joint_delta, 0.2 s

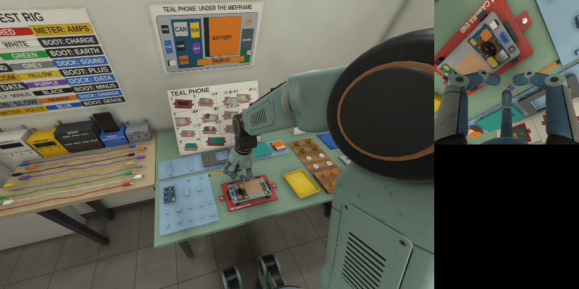R joints -2 9 116 1 43 -22, 392 20 853, 0 2 -100, 92 40 1, 25, tips 0 -20 133, 18 10 133, -18 11 133. Torso joints 145. Base. Head -14 46. Camera 62 190 1396, 68 -17 -72, -25 -97 0

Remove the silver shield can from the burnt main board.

R486475547505483455501t500500500i500500500m499500500
